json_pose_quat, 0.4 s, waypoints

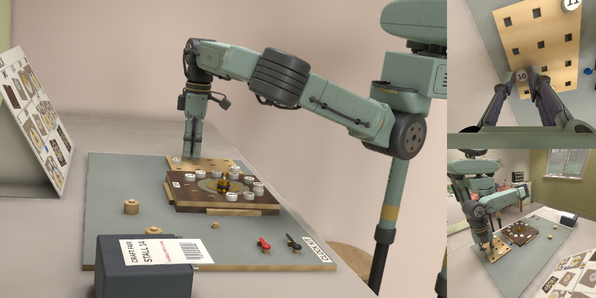R 636 -240 48, -1 0 -100, 24 97 0, 29. Base. Camera 890 1080 383, -24 -94 -24, -97 22 11
{"arm": {"position": [0.636, -0.240, 0.048], "rotation": [0.003, -0.122, -0.993, 0.002], "gripper": 0.029}, "base": [0.000, 0.000, 0.000]}

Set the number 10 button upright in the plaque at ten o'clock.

{"arm": {"position": [0.636, -0.240, 0.044], "rotation": [-0.001, -0.122, -0.993, 0.002], "gripper": 0.000}}
